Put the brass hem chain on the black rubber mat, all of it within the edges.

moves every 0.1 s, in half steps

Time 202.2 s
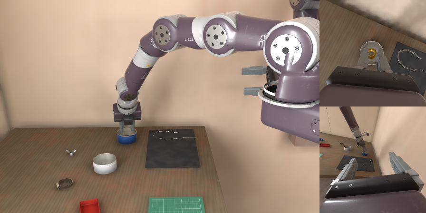C521 R569583524402507517512459590094e620514536 L464630531490585552598500518027e506532467

L499526507
L499524507
L500524506
L500522503
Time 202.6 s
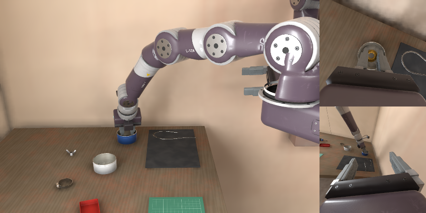C521 R569583524402507517512459590094e620514536 L464636532490585552598500518027e507540467

L500518503
L501510501
L501502499
hold
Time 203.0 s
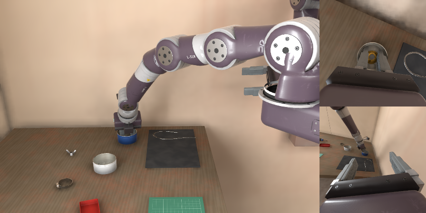C521 R569583524402507517512459590094e620515536 L464639533490584553598500518027e507544467

hold
L501502499
L501502499500500500490
L503502497500500500490
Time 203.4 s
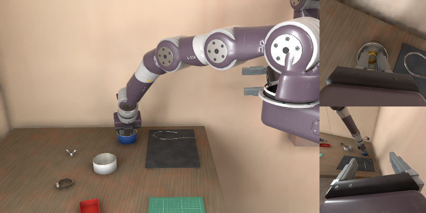C521 R569583524402507517512459590094e620515536 L464639533490584553598500518017e507544467

L503502497500500500490
L503502497500500500491
L503502497500500500492
L503502497500500500495
